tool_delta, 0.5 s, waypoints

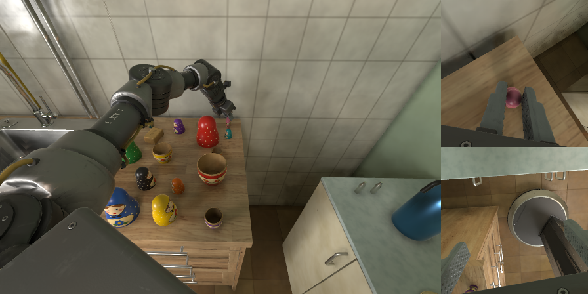R 363 261 55, 0 100 0, 14 0 -99, 110. L 41 500 751, 36 87 35, 70 0 -72, 18. Base. Head 31 43. Camera 562, 0 68 73, 100 0 0

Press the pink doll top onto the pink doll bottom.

R500500500 L495499508500500500482
